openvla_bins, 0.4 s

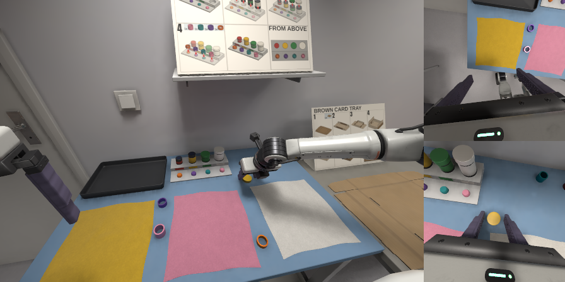R 153 149 646, -8 47 88, 99 -9 14, 57. L -310 144 242, 0 85 53, 91 -22 36, 128. Base. Head -25 32. Camera 491, 0 -85 -53

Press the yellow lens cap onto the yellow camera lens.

128 131 129 128 128 128 33 128 128 128 128 128 128 255 128 128 128 128 128
